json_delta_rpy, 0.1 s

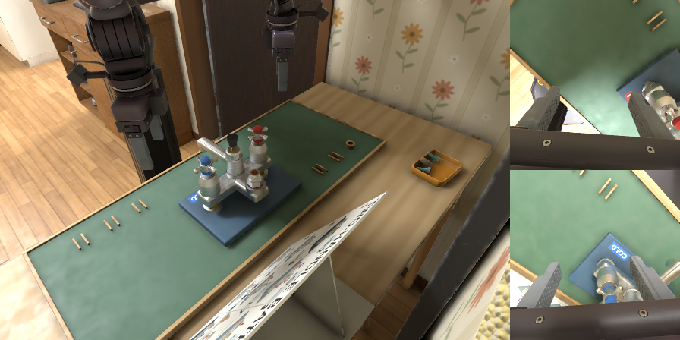R 424 -156 213, 0 0 -100, -79 61 0, 80. L 372 215 214, 0 0 -100, 78 -63 0, 80. Base. Camera 934 -297 580, -60 45 -66, 62 78 -4

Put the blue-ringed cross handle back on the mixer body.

{"right": {"position": {"x": -2.5, "y": -5.2, "z": 1.0}}}
